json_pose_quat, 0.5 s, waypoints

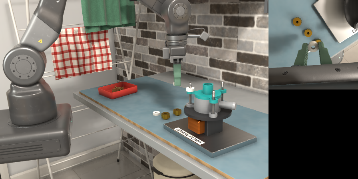R 531 -33 139, 0 0 -100, -23 -97 0, 23. Camera 257 -953 408, 13 95 -29, 99 -16 -6
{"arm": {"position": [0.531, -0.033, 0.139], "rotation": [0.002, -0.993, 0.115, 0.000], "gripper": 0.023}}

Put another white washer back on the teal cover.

{"arm": {"position": [0.579, -0.126, 0.196], "rotation": [0.000, -0.994, 0.114, 0.002], "gripper": 0.000}}
